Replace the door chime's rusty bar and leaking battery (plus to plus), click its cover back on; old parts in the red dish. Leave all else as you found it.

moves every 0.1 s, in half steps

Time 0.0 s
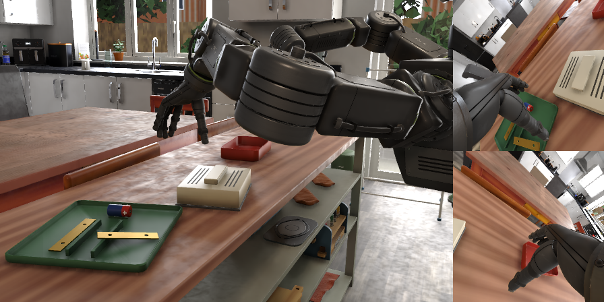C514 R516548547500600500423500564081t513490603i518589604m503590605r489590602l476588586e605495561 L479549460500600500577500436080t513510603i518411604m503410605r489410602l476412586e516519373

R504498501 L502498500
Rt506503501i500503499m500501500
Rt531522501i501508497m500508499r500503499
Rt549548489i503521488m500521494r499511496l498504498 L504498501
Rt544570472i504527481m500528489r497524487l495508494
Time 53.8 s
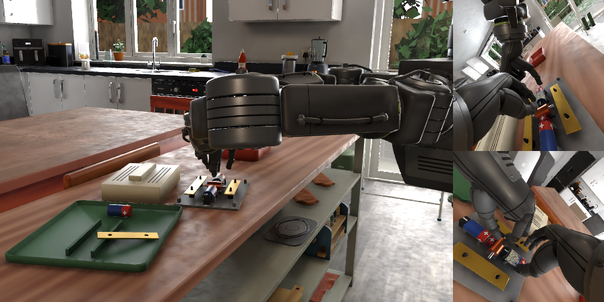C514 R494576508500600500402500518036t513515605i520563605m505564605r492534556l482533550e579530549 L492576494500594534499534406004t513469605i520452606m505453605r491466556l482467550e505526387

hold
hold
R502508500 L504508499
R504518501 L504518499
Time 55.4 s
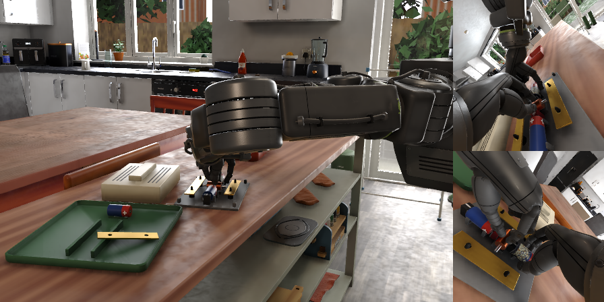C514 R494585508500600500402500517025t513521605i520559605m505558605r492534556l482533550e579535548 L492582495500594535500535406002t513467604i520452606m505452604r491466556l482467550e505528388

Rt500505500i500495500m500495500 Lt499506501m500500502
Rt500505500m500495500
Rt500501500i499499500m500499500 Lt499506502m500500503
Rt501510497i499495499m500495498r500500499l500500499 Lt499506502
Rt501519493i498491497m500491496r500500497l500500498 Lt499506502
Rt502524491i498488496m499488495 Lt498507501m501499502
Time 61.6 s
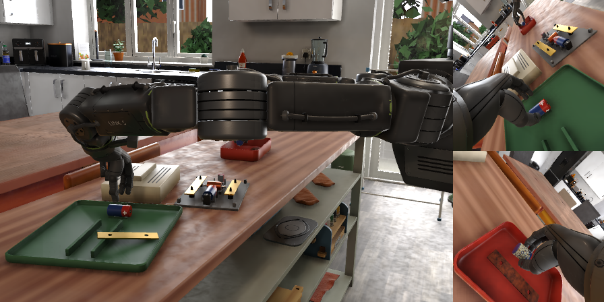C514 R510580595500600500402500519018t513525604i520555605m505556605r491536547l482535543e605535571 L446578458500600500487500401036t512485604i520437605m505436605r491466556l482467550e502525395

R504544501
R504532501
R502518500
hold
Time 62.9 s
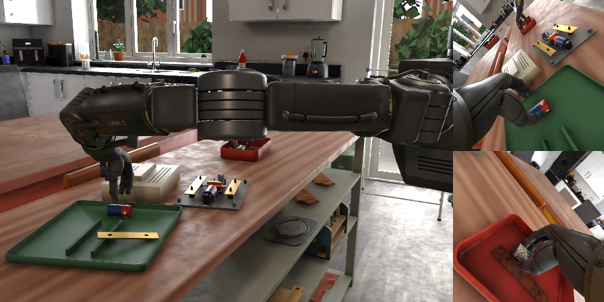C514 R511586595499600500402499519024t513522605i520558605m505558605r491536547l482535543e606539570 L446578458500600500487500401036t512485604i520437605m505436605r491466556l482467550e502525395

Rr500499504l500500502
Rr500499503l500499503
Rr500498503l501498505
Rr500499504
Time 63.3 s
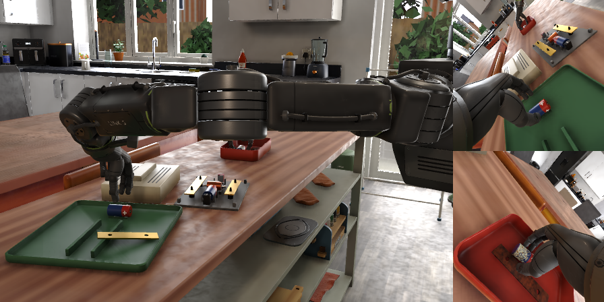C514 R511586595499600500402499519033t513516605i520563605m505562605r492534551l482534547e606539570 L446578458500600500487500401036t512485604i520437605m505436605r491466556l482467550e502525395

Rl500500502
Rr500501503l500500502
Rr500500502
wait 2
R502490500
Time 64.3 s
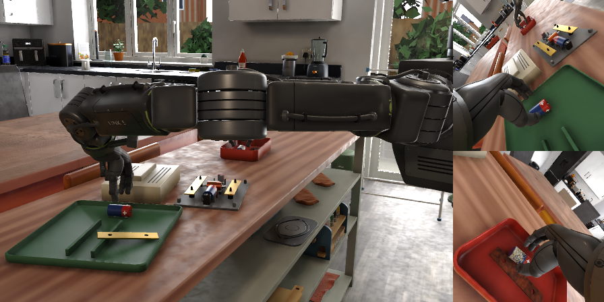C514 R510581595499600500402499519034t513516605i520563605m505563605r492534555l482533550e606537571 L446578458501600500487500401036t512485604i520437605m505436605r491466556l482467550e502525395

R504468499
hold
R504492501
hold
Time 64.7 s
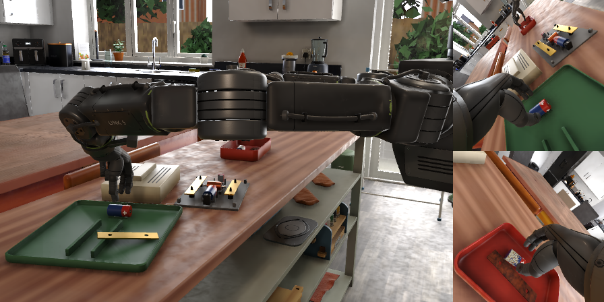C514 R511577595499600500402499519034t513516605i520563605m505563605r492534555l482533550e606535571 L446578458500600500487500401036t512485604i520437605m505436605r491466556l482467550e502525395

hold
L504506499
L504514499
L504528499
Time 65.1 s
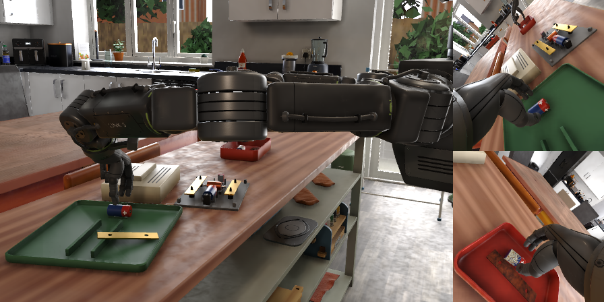C514 R511577595499600500402499519034t513516605i520563605m505563605r492534555l482533550e606535571 L446579458500600500487500401036t512485604i520437605m505436605r491466556l482467550e502525395

L502538500498500502500
L502536500
L502526500
L504512501
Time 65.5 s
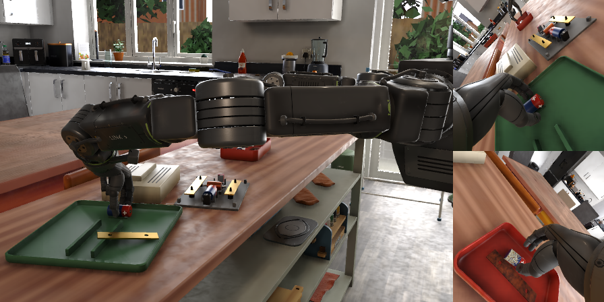C514 R511577595500600500402499519034t513516605i520563605m505563605r492534555l482533550e606535571 L446586458500600499487499401036t512485604i520437605m505436605r491466556l482467550e501528396

hold
hold
Lt500497500i500503500m500503500
Lt500495500i500505500m500505500
Li500505500
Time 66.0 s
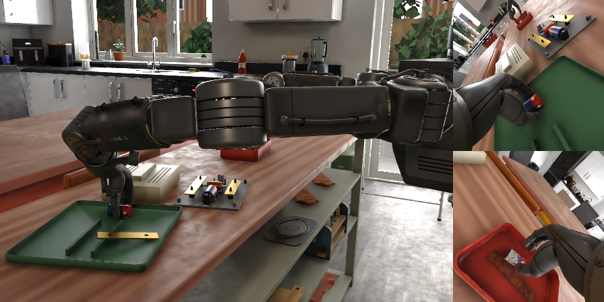C514 R511577595499600500402499519034t513516605i520563605m505563605r492534555l482533550e606535571 L446586458500600499487499401031t512483604i520439606m505439605r491466556l482467550e501528396

Lt500496500i500506500m500505500
Lt500497500i500506500m500505500
Lt500497500i500506500m500505500
Lt500497500i500506500m500505500
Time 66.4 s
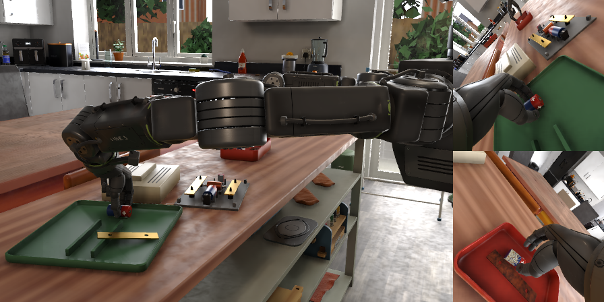C514 R511577595499600500402499519034t513516605i520563605m505563605r492534555l482533550e606535571 L446586458500600499487499401022t513479604i520445606m505444605r491466556l482467550e501528396

Lt500501500i500502499m500501500
Lt501492498i499505498m500503498r500500499
Lt502483495i499508497m500506497r500500497l501500498
Lt502476492i498511496m499509496
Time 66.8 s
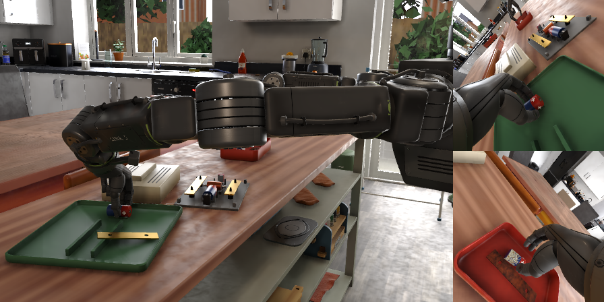C514 R511577595499600500402499519034t513516605i520563605m505563605r492534555l482533550e606535571 L446586458500600499487499401020t513479604i520446605m505446605r491466555l482467550e501528396

Lt502478493
Li498512496m499510496r500500498l501500498
Lr500500498
Lr500500498l500500498
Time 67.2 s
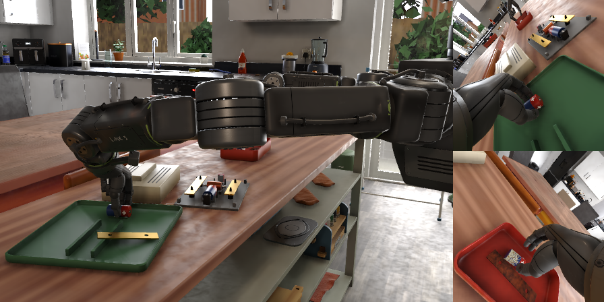C514 R511577595499600500402499519034t513516605i520563605m505563605r492534555l482533550e606535571 L446586458500600499487499401018t512478604i519447605m505446605r491467552l483467547e501528396

Lr500500498l500500498
hold
L502492500r500500498l500499498
L502484500
L502474500
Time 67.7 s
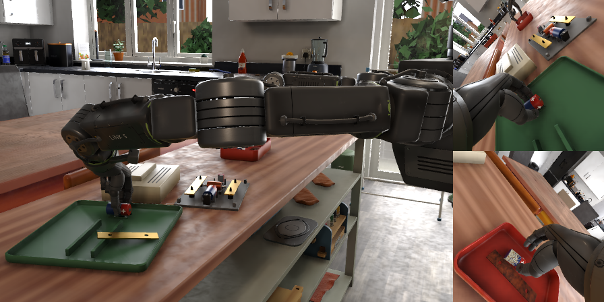C514 R511577595500600500402499519034t513516605i520563605m505563605r492534555l482533550e606535571 L446585458500600499487499401018t512478604i519447605m505446605r492467549l482466544e501528396

L504466501r500499499l500499499
L504468501
L504474501
hold
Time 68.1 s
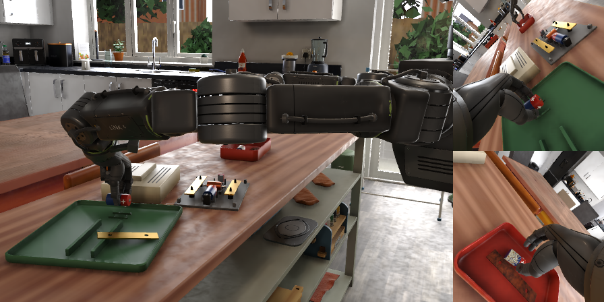C514 R511577595499600500402499519034t513516605i520563605m505563605r492534555l482533550e606535571 L446580458500600499487499401018t512478604i519447605m505446605r492466548l482465543e502526395

Lr500499499
hold
hold
L509488505502496500500
L517478512502490500500
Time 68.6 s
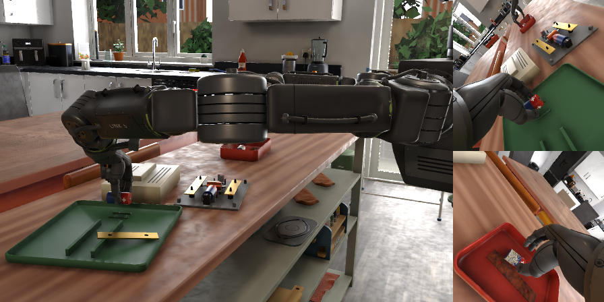C514 R511577595500600500402499519034t513516605i520563605m505563605r492534555l482533550e606535571 L446579459500600500488500401018t512478604i519447605m505446605r492465548l482465543e502526395

L529464526500478500500e511478479
L539454538500468500500
L548450547500460500500
L552454549500456500500
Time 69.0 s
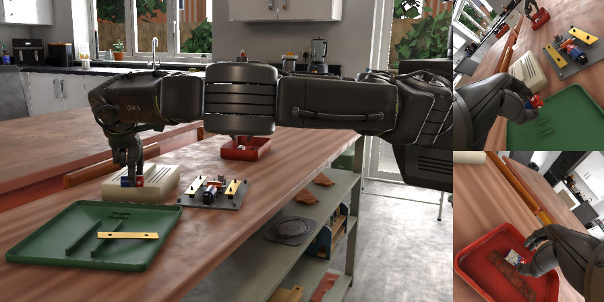C514 R511577595499600500402499519034t513516605i520563605m505563605r492534555l482533550e606535571 L453571465500600499509499400018t512478604i519447605m505446605r492465548l482465543e504522390

L554462551502454500500
L553472553502454498500
L553482553502454498500
L553490553502456498500e498474512
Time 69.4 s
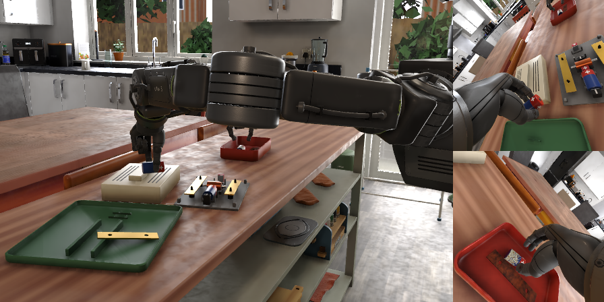C514 R511577595500600500402499519034t513516605i520563605m505563605r492534555l482533550e606535571 L462567475500600500537500407018t512478604i519447605m505446605r492465548l482465543e506519388

L553494553502456500500
L554496551500454500500t501478493m500509497r500499499
L554500551500454500500
L554504551502454500500
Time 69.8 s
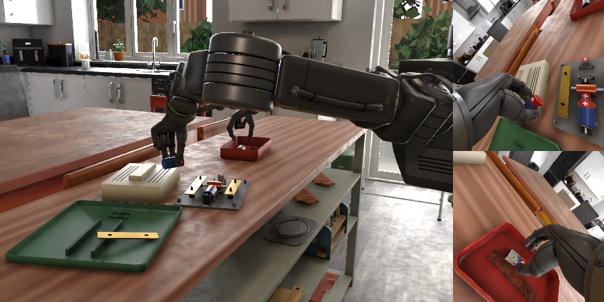C514 R511577595500600500402499519034t513516605i520563605m505563605r492534555l482533550e606535571 L471567484500600500561500421018t511477604i519446605m505446605r492464547l482465543e504514392

L553508553502454500500
L553510553502454498500
L553512553500454498500e485472583
Re494494497 L554516551500454500500e488474591
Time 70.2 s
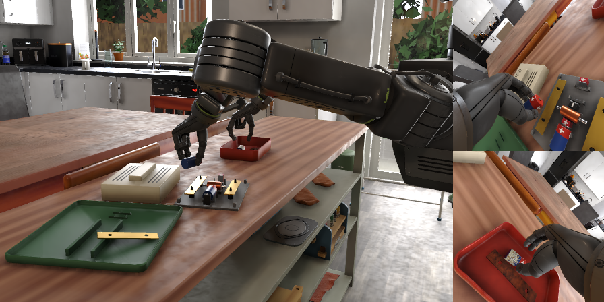C514 R511577595500600500402499519034t513516605i520563605m505563605r492534555l482533550e606535571 L481569494501600500581500442018t511477604i519446605m505445605r492464547l482465543e502510404

L554516551500454500500e491476598
L554518551502454500500
L552520551502454500500e501484611
L550522549500456500500t503479493m500510496e511476614
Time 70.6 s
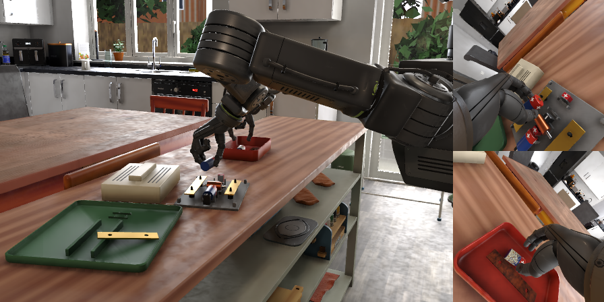C514 R511577595500600500402499519034t513516605i520563605m505563605r492534555l482533550e606534571 L490573504500600501594500467018t511477604i519446605m505445605r492464547l482465543e500506421

L541518540500464500500e516474595
R502498498 L531512528500474500500e517480573
L518506515
L508502503500494500500
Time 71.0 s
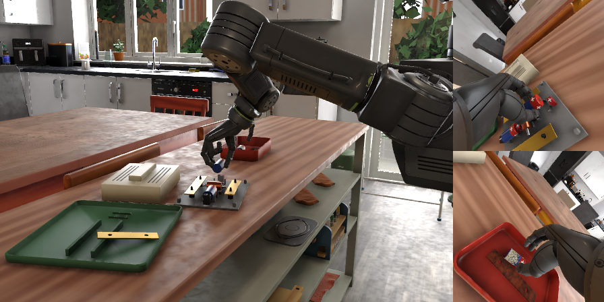C514 R511577595499600500402499519034t513516605i520563605m505563605r492534555l482533550e606534571 L495576509500600500598500482018t511477604i519447605m506446605r492464547l482465543e503502435

L502500498
hold
hold
Lt504479493
hold
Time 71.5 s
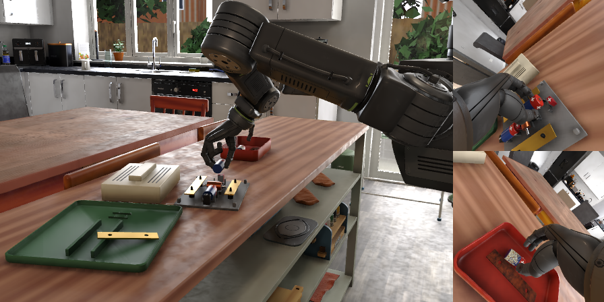C514 R511577595499600500402499519034t513516605i520563605m505563605r492534555l482533550e606534571 L495576509500600500598500482018t512477604i519447605m506446605r492464547l482465543e503502436

hold
hold
hold
L499498496
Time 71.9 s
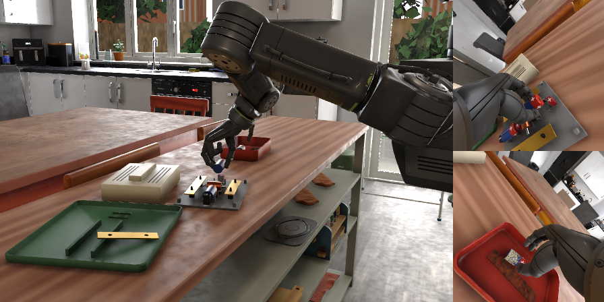C514 R511577595499600500402499519034t513516605i520563605m505563605r492534555l482533550e606534571 L495576509500600500598500482018t513477604i519446605m506446605r492464547l482465543e503502436

hold
hold
L500498498
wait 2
L502508500498498500500e502500512
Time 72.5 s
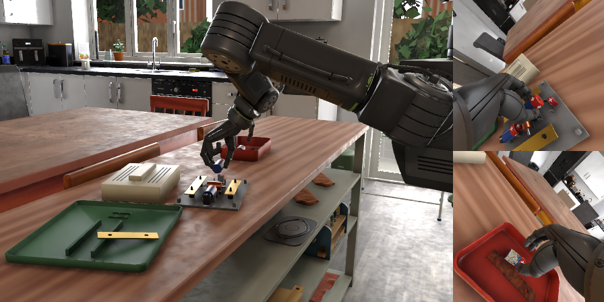C514 R511577595499600500402499519034t513516605i520563605m505563605r492534555l482533550e606534571 L494576508500600500598500482018t513477604i519446605m506446605r492464547l482465543e503502435

L502518502496496501500e505498523
L502524502e506496527
L502526500e507498525
L502522498
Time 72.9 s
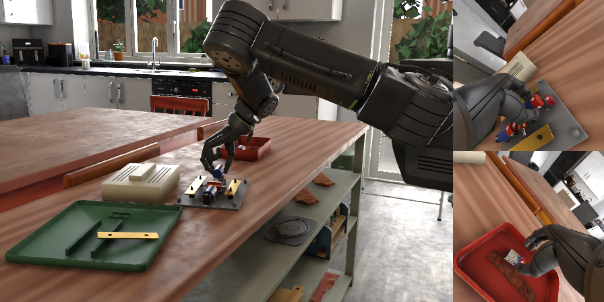C514 R511577595499600500402499519034t513516605i520563605m505563605r492534555l482533550e606534571 L494580509500600498599500484018t513477604i519446605m506446605r492464547l482465543e504501439

L500518498
hold
hold
hold
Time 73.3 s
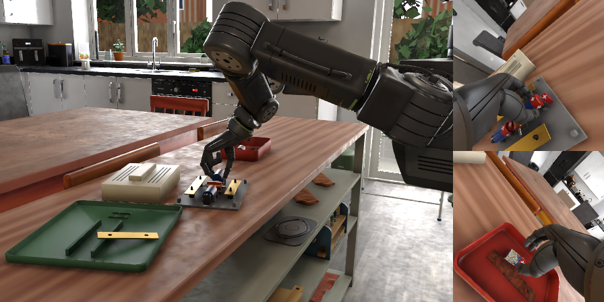C514 R511577595499600500402499519034t513516605i520563605m505563605r492534555l482533550e606534571 L494582509499600498599500484019t513478604i520446606m505446605r492464547l482465543e504502440

Lt501489497i500506499m499505498
L502500498t500501500i500501500m500501500
Li500499500m500499500
Lt500501500i499498500m500498500
Lt500502500i500498500m500498500
Lt500503500i500497500m500497500
Lt500504500i500495500m500495500r500500502l500500501
Lt500502500m500496500r500501503l501502503
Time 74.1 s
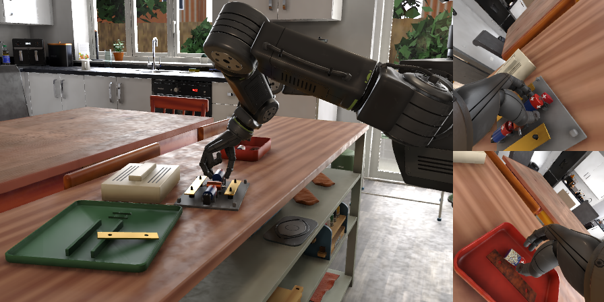C514 R511577595499600500402499519034t513516605i520563605m505563605r492534555l482533550e606534571 L494582509499600498599500484027t512482604i520442606m505442605r492464547l482465543e504502440

Lr500502506l501502505
Ll500501503
Lr500500503
Lr500500503l500500501
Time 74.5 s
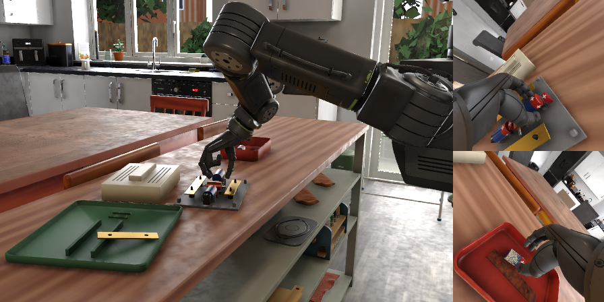C514 R511577595499600500402499519034t513516605i520563605m505563605r492534555l482533550e606534571 L494582509499600498599500484031t512483604i519439606m505439605r492466554l482467548e504502440

Lr500500502
hold
Lr500500501l500500501
Ll500500501
L500492498l500500502
L500482498
L502472498
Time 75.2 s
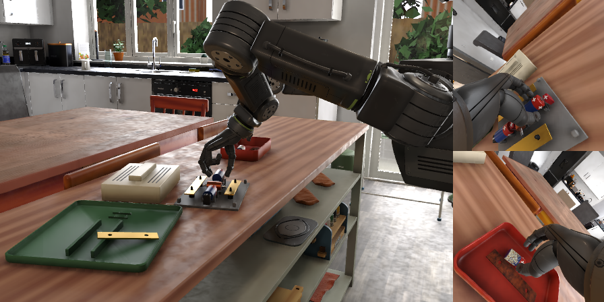C514 R511577595499600500402499519034t513516605i520563605m505563605r492534555l482533550e606534571 L494581509500600498599500484031t512483604i519439606m505439605r492466555l482467550e504502439

L502468498
L502474498
hold
hold
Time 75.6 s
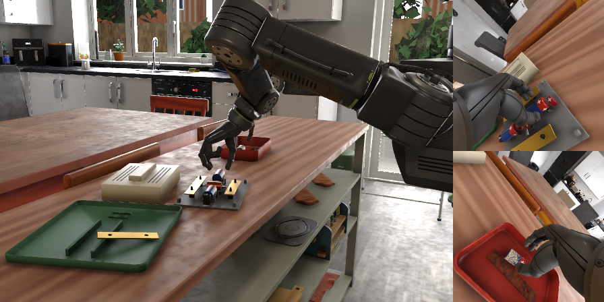C514 R511577595499600500402499519034t513516605i520563605m505563605r492534555l482533550e606534571 L494577509500600498599500484031t512483604i519439606m505439605r492466555l482467550e505500438

hold
Lt500498500i500504500m500503500
Lt500492500i500510500m500509500
Lt500488500i500512500m500512500
Lt500489500i500507499m500506499
